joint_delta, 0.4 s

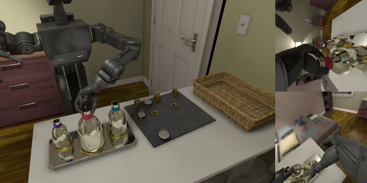R joints 152 81 -120 136 -99 80 -38, 444 -268 376, 55 57 -61, 44 -82 -37, 81, tips 13 -10 103, 18 89 104, 3 90 105, -11 90 102, -24 88 86. L joints 86 20 -84 70 119 -54 -98, 606 -53 210, 49 -34 -80, 57 82 0, 35, tips 13 -14 104, 20 -61 106, 6 -62 105, -8 -36 47, -18 -35 42. Torso joints 704. Base. Camera 1203 -150 673, -73 41 -55, 49 87 0

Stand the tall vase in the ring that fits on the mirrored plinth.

R500500500500500500500500 L496505495515488520514485t500480495i499510498m500511496r500500500l500500500 B500500500
